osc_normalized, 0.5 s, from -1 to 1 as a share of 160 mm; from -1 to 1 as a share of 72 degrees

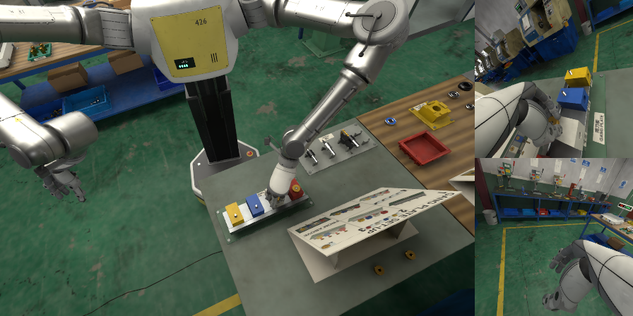R 540 -401 337, 35 -12 -93, -49 -87 -7, 51, tips 13 17 134, 26 84 135, 7 84 136, -11 43 71. L 564 171 104, 0 -1 -100, -82 57 0, 14, tips 16 -37 133, 25 -60 132, 5 -73 136, -11 -47 60. Base. Camera 886 43 880, -55 3 -84, 18 98 -9

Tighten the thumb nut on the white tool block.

[0.000, -0.005, -0.002, 0.000, 0.000, 0.000, 0.03, 0.000, 0.000, 0.000, 0.000, 0.000, 0.000, 0.000, 0.000, 0.000, 0.000, 0.000, 0.000, 0.025, 0.017, 0.000, 0.005, -0.003, -0.003, 0.63, -0.008, 0.072, 0.014, 0.007, -0.041, 0.005, -0.003, -0.061, 0.010, 0.000, 0.000, 0.000, 0.000, 0.000, 0.000]
